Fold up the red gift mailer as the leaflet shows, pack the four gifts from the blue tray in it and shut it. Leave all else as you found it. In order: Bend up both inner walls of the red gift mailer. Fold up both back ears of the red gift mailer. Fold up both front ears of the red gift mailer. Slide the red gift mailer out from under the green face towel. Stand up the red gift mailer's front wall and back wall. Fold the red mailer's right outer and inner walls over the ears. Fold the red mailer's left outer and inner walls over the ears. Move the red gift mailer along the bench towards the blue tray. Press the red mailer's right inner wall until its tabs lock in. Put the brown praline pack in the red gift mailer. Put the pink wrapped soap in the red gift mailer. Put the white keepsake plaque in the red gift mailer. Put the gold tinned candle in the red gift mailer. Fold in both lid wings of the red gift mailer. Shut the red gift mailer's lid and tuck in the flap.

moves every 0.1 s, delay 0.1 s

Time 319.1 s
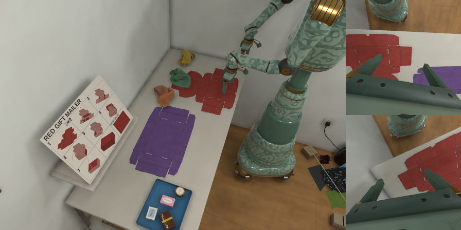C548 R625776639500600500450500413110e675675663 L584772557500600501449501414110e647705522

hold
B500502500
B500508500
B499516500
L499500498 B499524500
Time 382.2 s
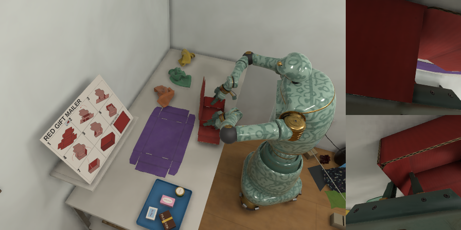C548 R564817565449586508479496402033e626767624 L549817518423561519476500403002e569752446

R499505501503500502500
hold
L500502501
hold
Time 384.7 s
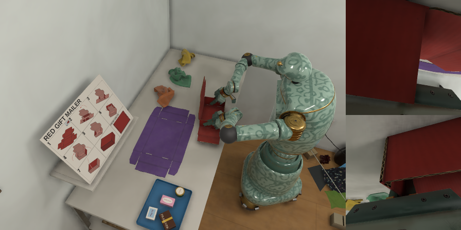C548 R565821568447583516480506402013e626768623 L549817518423561519476500403002e569752447

R500516501505502499500
hold
R500514500504502500510
R500514500503502500503
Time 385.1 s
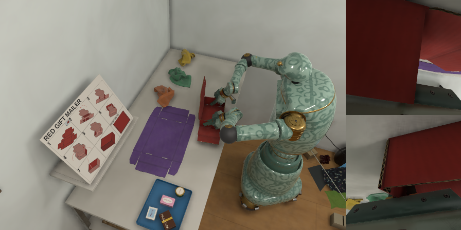C548 R565822568448584518480508402013e626768623 L549817518423561519476500403002e569752447

R499512500503502501497
hold
hold
R499511500502502502497
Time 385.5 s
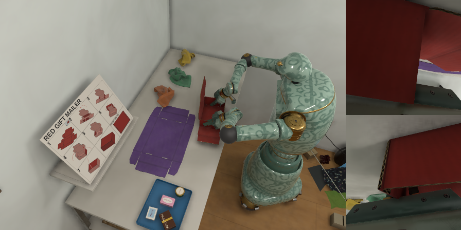C548 R565823568450585518480510402021e625768622 L549817518423561519476500403002e569752447

hold
hold
R498511500
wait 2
R498507498498502504482 L501501501501499503523
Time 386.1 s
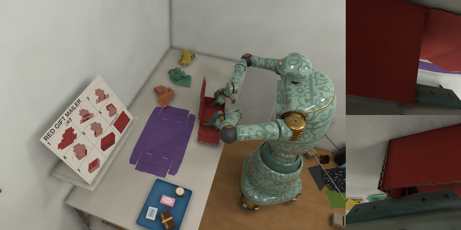C548 R565823568450585518480510402018e625768622 L549817518423561519476500403002e569752447

R498503497494502505500 L501498500501498502500e502513499
R498502498496502504500 L504481500500498497500e501501492
L505464497499499491500
R498503501503501503500 L504463492500501487500
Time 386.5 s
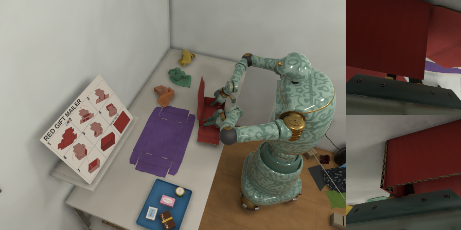C548 R565823567449585511479501402009e627769624 L550813518425564517479500402025e569754445

L504475487502502485496
L502489482504503485500
L500498478506504484500
L499502476508504484500
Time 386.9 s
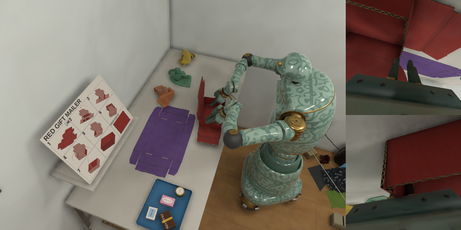C548 R565823567449585511479501402009e628769624 L551804512441578521476509403021e571745433

L500502475508503484495
L500503476508504484500
L500503476508504484500
L500502476508504484500
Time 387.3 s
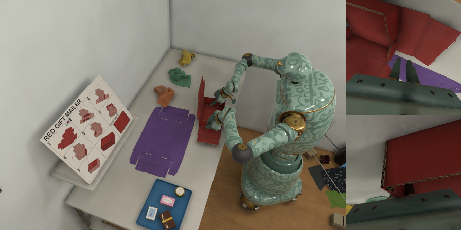C548 R565823567449585511479501402009e628769624 L551805502461586534475526407016e579746414

L500501476507504484495
L500502476507504484500
L500503476508503484500
L499506475509503486500
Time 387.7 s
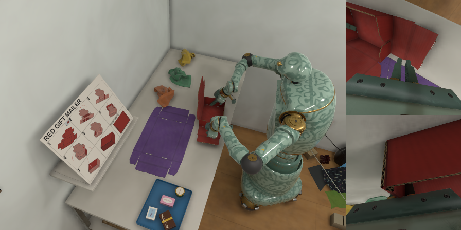C548 R565823567449585511479501402009e628769624 L552805492483588545478541412011e587747402

L498511473510503488489
L496521471511502491500
L494527471511501494500
L496521480508501498500
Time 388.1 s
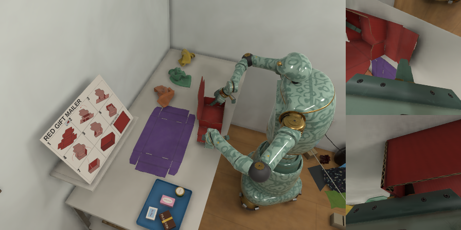C548 R565823567449585511479501402009e628769624 L551812481498581559483558420000e595751394

L499509491
R500503502 L500502499500500500500
hold
L500500500
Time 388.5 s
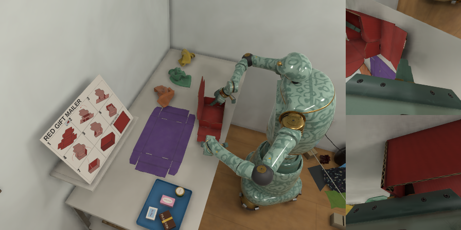C548 R565822567448585512479501402009e628769624 L550816477499578563483562423000e599753392

hold
L501502500
L502511502502499500500
L503520505504498499500
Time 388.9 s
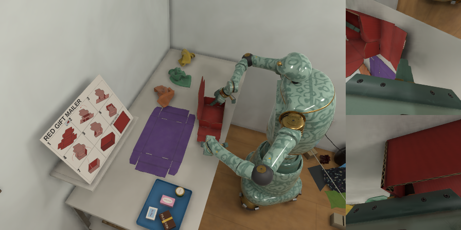C548 R565822567448585512479501402009e628769624 L550816477499578563483562423000e598753392

L505515513505498499500
L505504521504499499500
L505491523504500499500
L504483520505500499500e494494504
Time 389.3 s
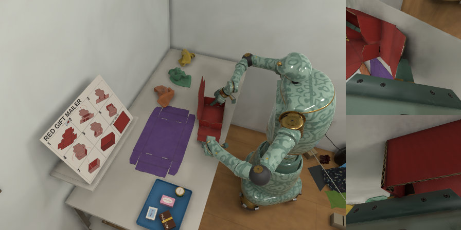C548 R565822567448585512479501402009e628769624 L552821484499574567486567427000e597756393

L504476518505500499500e496491502
L504473519e496492502
L505470523
L506470528499500501500
